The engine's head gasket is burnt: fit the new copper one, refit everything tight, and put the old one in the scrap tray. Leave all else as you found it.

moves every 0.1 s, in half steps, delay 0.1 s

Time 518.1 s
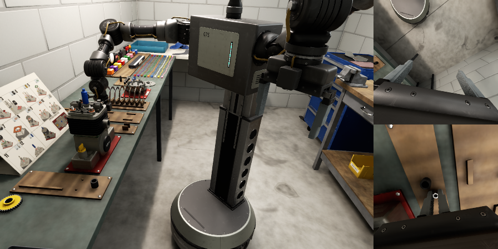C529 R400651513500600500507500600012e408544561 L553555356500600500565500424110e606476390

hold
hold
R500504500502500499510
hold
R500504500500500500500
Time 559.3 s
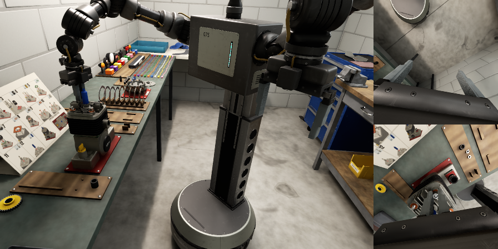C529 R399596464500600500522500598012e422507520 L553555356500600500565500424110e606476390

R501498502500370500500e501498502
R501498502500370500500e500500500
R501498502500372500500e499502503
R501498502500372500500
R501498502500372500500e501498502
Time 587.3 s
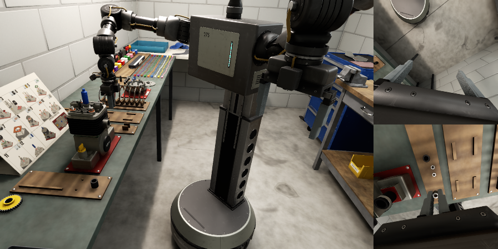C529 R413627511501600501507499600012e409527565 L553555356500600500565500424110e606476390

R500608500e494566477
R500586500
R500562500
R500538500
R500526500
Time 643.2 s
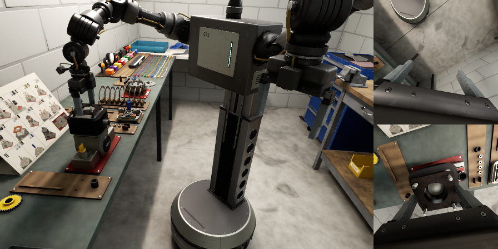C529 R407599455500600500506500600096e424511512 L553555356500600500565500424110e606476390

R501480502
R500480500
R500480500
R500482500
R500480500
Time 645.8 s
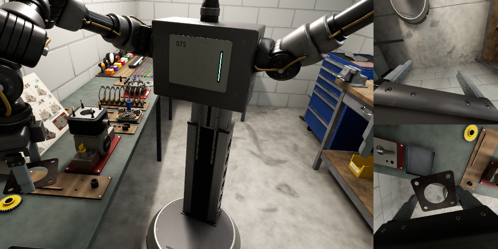C529 R420590344500600500460500592096e411505405 L595556324500600500593500462110e627476380

R499496509 L500496506 B524501527
B512501513
R493496511 L494494508
hold
hold
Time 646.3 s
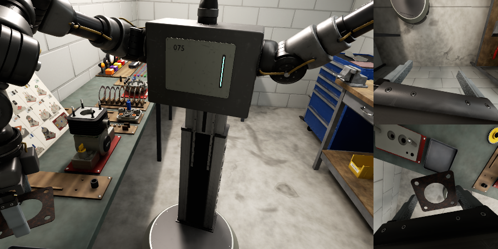C529 R428590325500600500452500588096e413505385 L604556320500600500596500471110e630476378

hold
hold
R501500497
hold
hold
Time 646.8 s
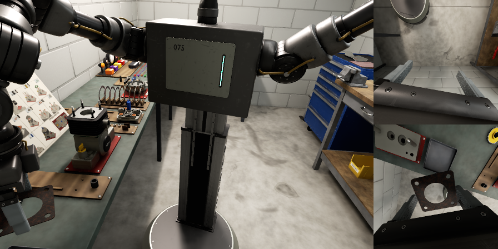C529 R428590326500600500452500588096e413505385 L604556321500600500596500471110e630476378

R480500502500504500500 B500500500
R458504499500508500500
R432518497500518500500
R417534498500526500500
R417560498500532500500
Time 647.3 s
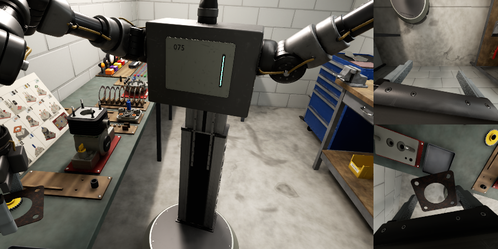C529 R421591326500600500457500590096e410507386 L604555321500600500596500471110e630476378

R429586500500536500500
R456606500500538500500
R479616499500538500500
R496620499498538501500
R500620500498536501500
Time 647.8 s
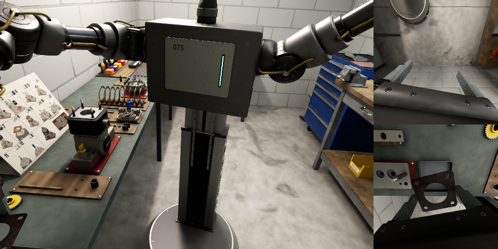C529 R406612325500600500486500599096e404523384 L604555321500600500596500471110e630476378

R500608500498526501500
R500594500500516500500
R502572499
R501552502
R500526500
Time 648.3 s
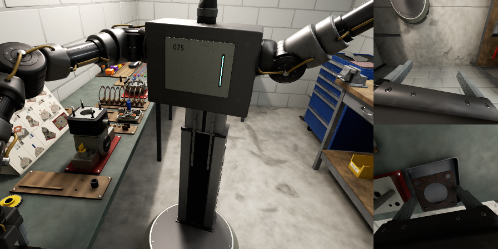C529 R406638325500600500506500600096e406542382 L604555321500600500596500471110e630476378

hold
R500498500
hold
hold
hold
R503516501500498500500
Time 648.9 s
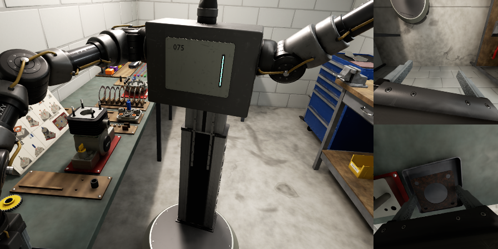C529 R406641325500600500506500600096e407545381 L604555321500600500596500471110e630476378

R504532501500496500500
R504546501
R502544499
R501534502
R500522500
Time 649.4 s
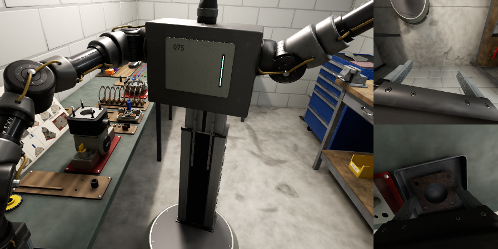C529 R407650325500600500504500600096e409551381 L604555321500600500596500471110e630476378

R498512501
R500510500
R500504500
hold
hold
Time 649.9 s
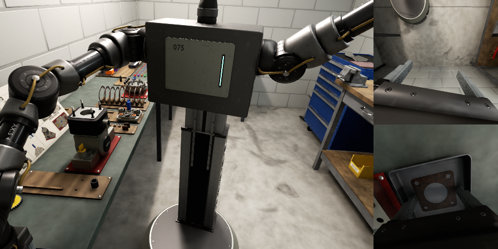C529 R407653325500600500504500600096e411554380 L604555321500600500596500471110e630476378

hold
R498500501500500500510
hold
R500500500
hold
R500490500
R500476500
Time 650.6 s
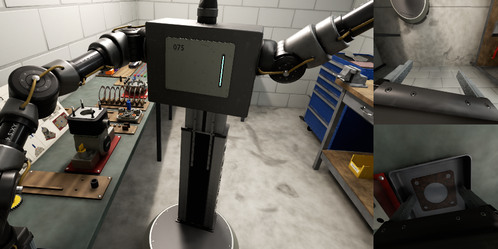C529 R407653325500600500504500600106e411554380 L604555321500600500596500471110e630476378

R500458500
R501440502500498500500
R501418502500492500500
R500396500500482500500
R500384500500474500500
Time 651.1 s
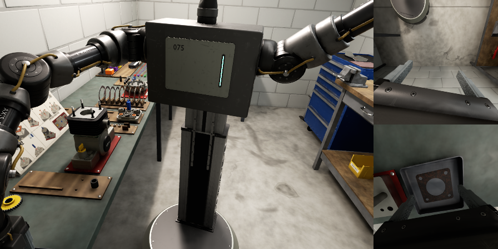C529 R407641325500600500502500600106e406545382 L604555321500600500596500471110e630476378

R500378500500470500500e487402513
R503376501500470500500
R503378503502472499500
R515380501502472499500
R532386500502472499500
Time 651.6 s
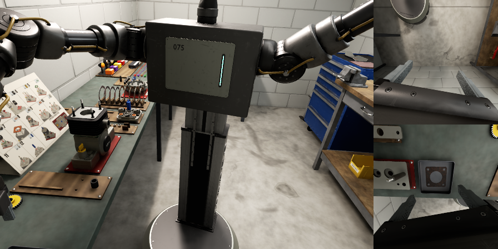C529 R407612325500600499478501598106e403522385 L604555321500600500596500471110e630476378

R559404500500472500500
R583430502500472500500
R587456503500476500500
R572480502502482499500
R547494502502490499500
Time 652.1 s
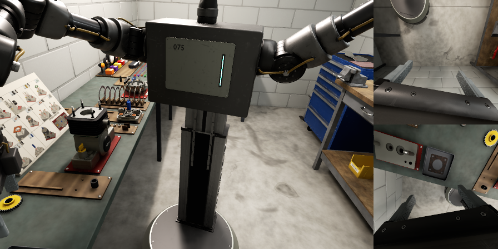C529 R422590326500600499456501590106e410507386 L604555321500600500596500471110e630476378

hold
R504500501
hold
hold
B499500499
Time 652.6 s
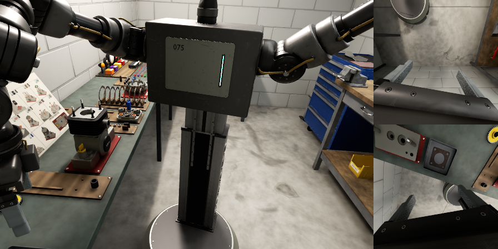C529 R428589326500600500452500588106e412507385 L604555321500600500596500471110e630476378

B494500493
B484500481
R497498505 B472501466
L497494509 B462502454
R496494512 L496492512 B452502444
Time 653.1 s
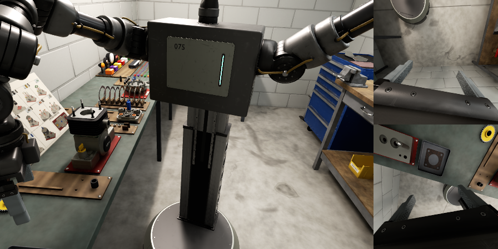C529 R423590335500600501457499590106e410507396 L599556321500600501594500466110e628476378

R497496509 B445503436
L501500502 B439504428
B436504423
L500500500 B435504424
B438504425
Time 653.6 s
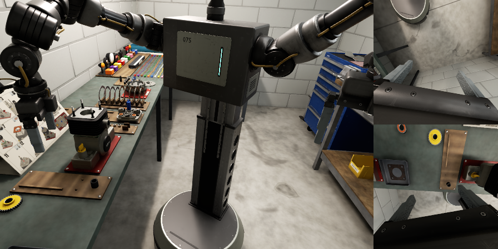C529 R406590391500600500480500598106e409507451 L574556334500600500583500444110e616476381

B443504430
B448503438
L500504494 B455503448
L503502495 B466502460
R501500496 L503502495 B477501473
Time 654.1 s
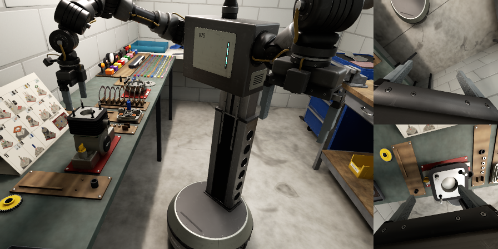C529 R405589448500600500504500600106e422507506 L553555353500600500567500426110e605476387

R498502492 B488501488
R499504490 L500504494
hold
hold
hold
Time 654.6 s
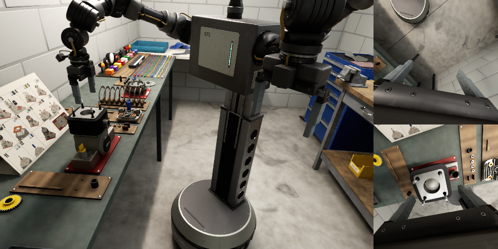C529 R407590458500600500509500600106e426507515 L551555356500600500563500423110e604476389

hold
hold
hold
hold
hold
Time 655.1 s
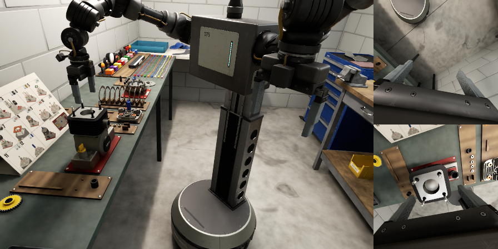C529 R407589459500600500509500600106e426507516 L550555357500600500563500422110e604476389

hold
hold
hold
hold
hold
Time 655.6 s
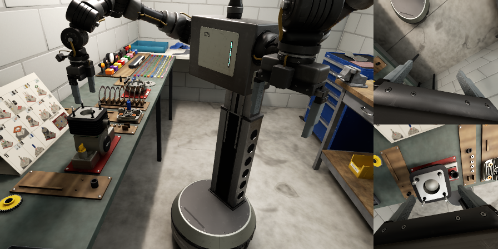C529 R406589459500600500509500600106e426507516 L550555357500600500563500422110e604476389

hold
hold
hold
hold
hold
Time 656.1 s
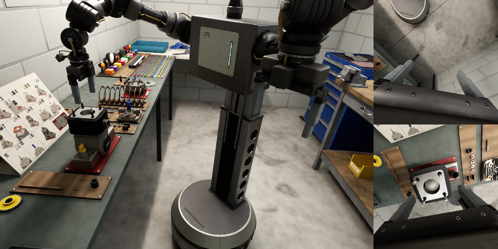C529 R406589459500600500509500600106e426507516 L550555356500600500563500422110e604476389

hold
R490500520
R477500545
R460500576
R451500594500498500500
R444500605
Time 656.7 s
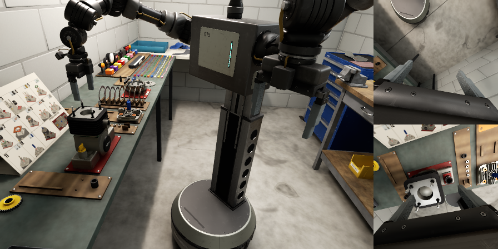C529 R401590468500600500509500600106e423506523 L550555356500600500563500422110e604476389

R444500607500498500500
R446498606
R445498608e486494587
R444500607500498500500e490496579
R444504607e493500574
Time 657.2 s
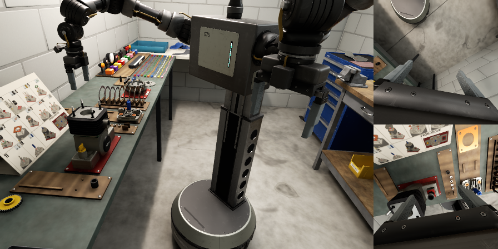C529 R387589494500600500508500600106e417506545 L550555356500600500563500422110e604476389

R445510608
R444518607
R445528602
R446540600501498502500
R452556591
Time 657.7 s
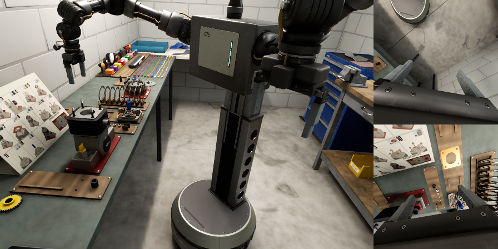C529 R373594520500600500507500600106e415508563 L550555356500600500563500422110e604476389

R455570586
R463586573500498500500e486568528
R467598561e486578521
R476608548e487586511
R480610534501498502500e490580501
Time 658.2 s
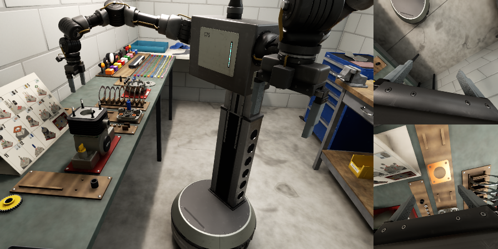C529 R363614539500600500505500600106e412522571 L550555356500600500563500422110e604476389

R488612523e493586498
R494606515
R498586507
R498560501
R500532500
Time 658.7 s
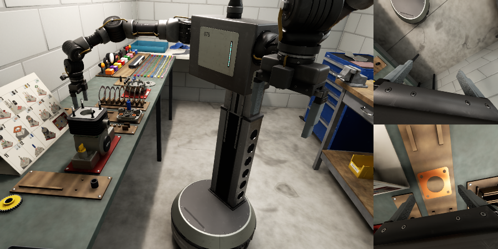C529 R361640543500600500504500600106e410543569 L550555356500600500563500422110e604476389

hold
hold
R500498500
hold
R497512499500500500497
R497532499500500500496
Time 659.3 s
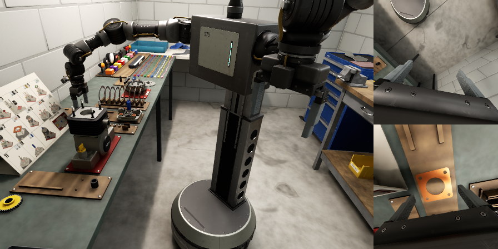C529 R361641544500600500504500600106e410544569 L550555356500600500563500422110e604476389

R497548499
R499548498
R500536500
R500520500500498500500
R500508500
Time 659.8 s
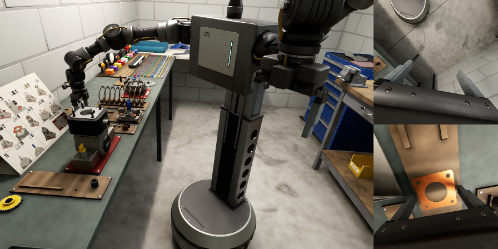C529 R360651543500600500504500600102e410550565 L550555356500600500563500422110e604476389

R500504500
hold
hold
R500502500500500500497
R500502500500500500496
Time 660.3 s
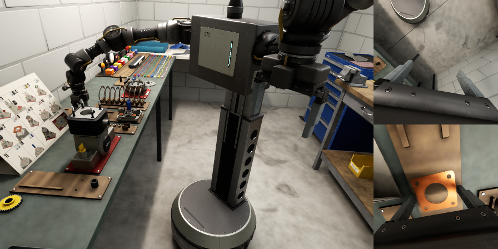C529 R360652543500600500504500600102e410551564 L550555356500600500563500422110e604476389

hold
R500502500500500500497
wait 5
R500498500
R500494500
R500480500
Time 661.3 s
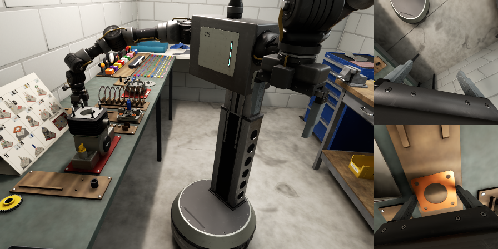C529 R360652543500600500503500600096e410551564 L550555356500600500563500422110e604476389

R501464502
R500442500
R502426499
R503404495
R506390492500502500500
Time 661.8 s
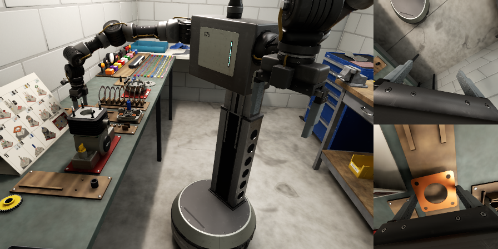C529 R360642543500600500503500600096e410544568 L550555356500600500563500422110e604476389

R509382482
R513382477
R517384463
R524392452e507426483
R532402437e508428474
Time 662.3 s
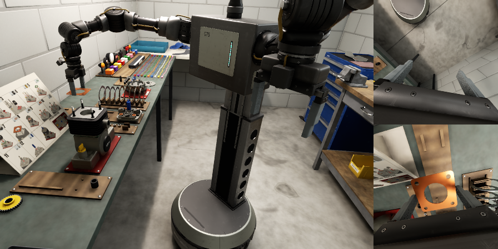C529 R363614539499600500504500600096e411528573 L550555357500600500563500422110e604476389

R537410427e512426465
R544426416e509442457
R548438409499502498500e510446446
R552456401e512452439
R552466395
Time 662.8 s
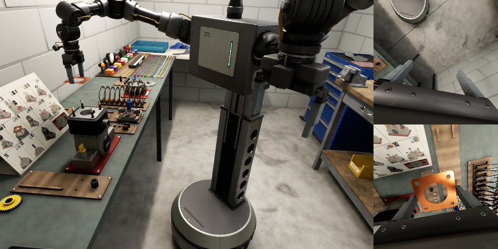C529 R372593520500600500505500600096e413512564 L550555356500600500563500422110e604476389

R556482393
R558490393e509486425
R556496393500500500500e515482417
R555498392e518486414
R557500391500502500500e519496412
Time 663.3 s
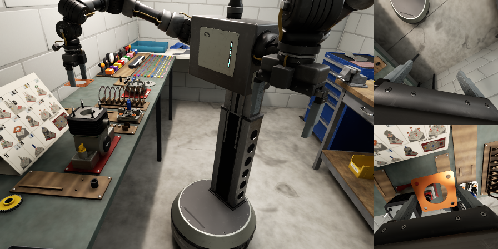C529 R386588494500600500505500600096e417505546 L550555356500600500563500422110e604476389

R557500391
R555498392
R554500394
R550500402
R544502416
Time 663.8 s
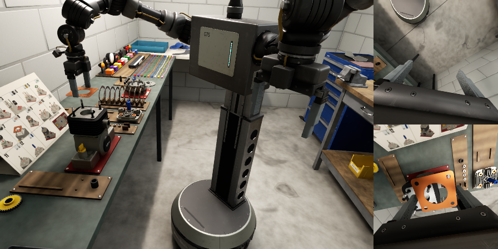C529 R400588467500600500506500600096e423506523 L550555356500600500563500422110e604476389

R530512444
R515522470
R505520490
hold
hold
